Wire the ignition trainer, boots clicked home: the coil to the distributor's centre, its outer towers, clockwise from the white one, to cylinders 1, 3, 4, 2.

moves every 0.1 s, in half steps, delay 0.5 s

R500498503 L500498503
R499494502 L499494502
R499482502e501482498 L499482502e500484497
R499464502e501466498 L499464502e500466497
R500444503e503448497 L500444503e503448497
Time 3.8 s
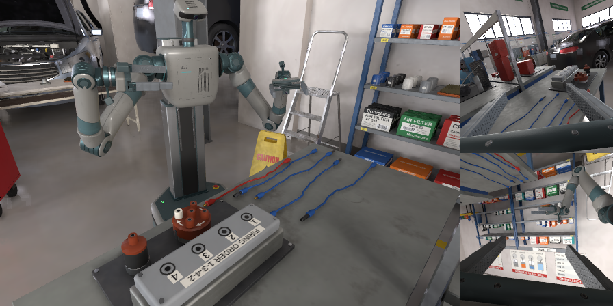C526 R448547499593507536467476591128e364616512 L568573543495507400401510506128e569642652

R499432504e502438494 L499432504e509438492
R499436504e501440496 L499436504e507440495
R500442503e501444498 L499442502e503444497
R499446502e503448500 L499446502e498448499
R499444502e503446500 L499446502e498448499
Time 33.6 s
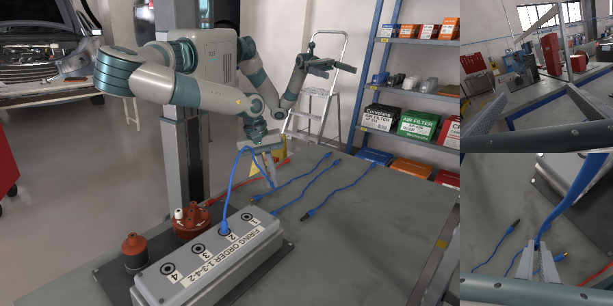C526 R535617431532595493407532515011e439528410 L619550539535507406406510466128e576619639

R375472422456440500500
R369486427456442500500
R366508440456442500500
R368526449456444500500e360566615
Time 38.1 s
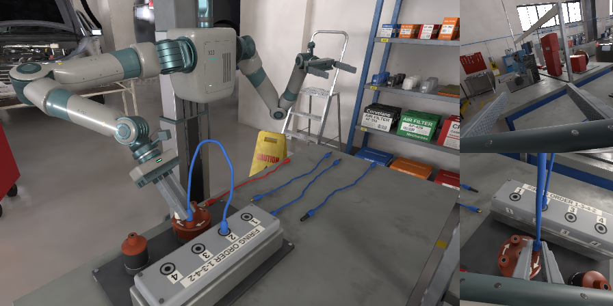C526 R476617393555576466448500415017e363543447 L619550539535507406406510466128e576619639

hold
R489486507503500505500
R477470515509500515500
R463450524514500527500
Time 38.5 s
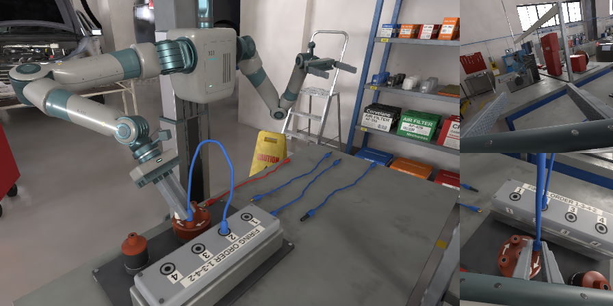C526 R476617393555577467448500414017e363543447 L619550539535507406407510466128e576619639

R453438532521500535500
R457438540518496535500
R471446548512492530500
R497472570503482531500e527492470
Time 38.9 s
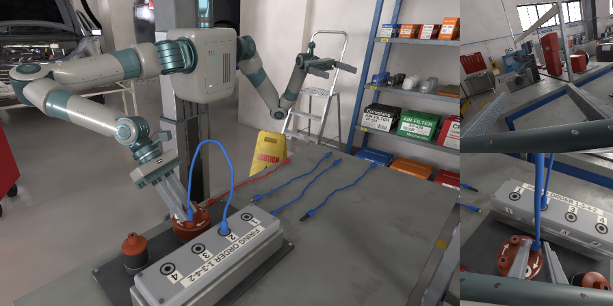C526 R476617393554577468448500414026e363543447 L619550539535507407407510466128e576619639

R528500595498470537500
R563520600496462543500
R590526589495460545500
R607524569495462545500
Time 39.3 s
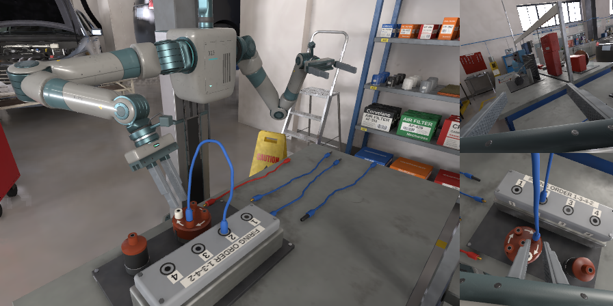C526 R469608397541588475448500414026e363541447 L619550539535507407407510466128e576619639

R615518552496462543500
R618514542496462543500e726488400 Le500500500
R622512537496462543500e735502423
R629514535496460543504e745514447
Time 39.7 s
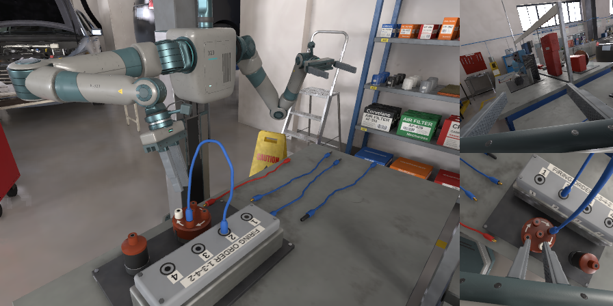C526 R472606411525595480462491408026e372537438 L618550539535507407407510466128e576619639

R635514530495460545500e749504470
R639514528496458546504e751500496
R639516526495458547500e745504519
R640518524493458546504e740508544
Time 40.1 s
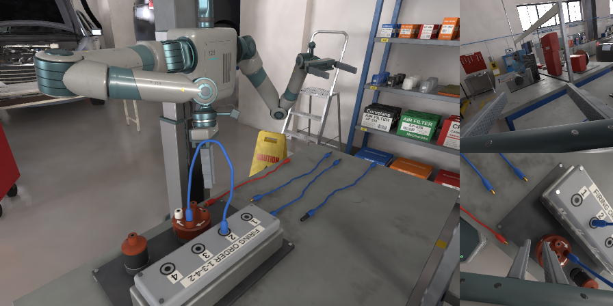C526 R491610420504598481488481403026e406530417 L619550539535507407407510466128e576619639

R640522524493458546500e727512564
R640524521493456546504
R640526518495456545500
R638530517495458545500e691530620
